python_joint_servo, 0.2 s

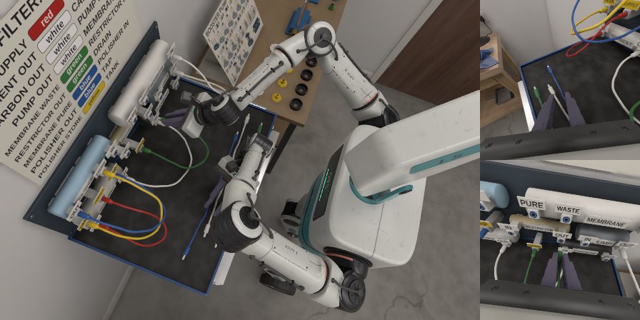R joints 121 15 -118 90 74 -59 -97, 646 -52 144, 71 0 -71, 1 -100 0, 12. L joints 117 0 -118 104 98 -101 -18, 416 133 56, 26 66 -71, 93 -36 0, 27. Torso joints 392. Base. Camera 343 349 1030, 5 -38 -92, -93 -36 10
right.servo_j([2.106, 0.258, -2.059, 1.568, 1.289, -1.031, -1.696])
right.gripper.move(0.012)
left.servo_j([2.037, 0.004, -2.066, 1.809, 1.711, -1.768, -0.319])
left.gripper.move(0.027)
torso.move(0.392)
base.move(0.000, 0.000, 0.000)

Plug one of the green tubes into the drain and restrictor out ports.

right.servo_j([2.105, 0.258, -2.060, 1.569, 1.287, -1.030, -1.694])
right.gripper.move(0.000)
left.servo_j([2.011, 0.006, -2.079, 1.795, 1.769, -1.788, -0.225])
